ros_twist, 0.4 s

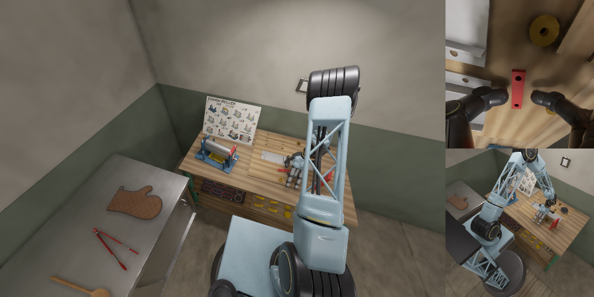R 631 -38 887, -6 27 -96, -98 -21 0, 32, tips 0 -29 158, 30 125 157, 0 27 160, -30 123 158. Base. Head 17 52. Camera 13 248 1775, 59 17 -79, 29 -96 1

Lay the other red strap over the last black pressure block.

twist: {linear: {x: 0.002, y: -0.007, z: -0.015}, angular: {x: -0.07, y: -0.02, z: 0.00}}
gripper: {position: 0.032}
thumb: {thumb_x: 0.000, thumb_y: 0.000, thumb_z: 0.000}
index: {index_x: 0.000, index_y: 0.000, index_z: 0.000}
middle: {middle_x: 0.000, middle_y: 0.000, middle_z: 0.000}
ring: {ring_x: 0.000, ring_y: 0.000, ring_z: 0.000}
cmd_vel: {linear: {x: 0.000, y: 0.000}, angular: {z: 0.000}}
head: {pan: 0.00, tilt: 0.00}
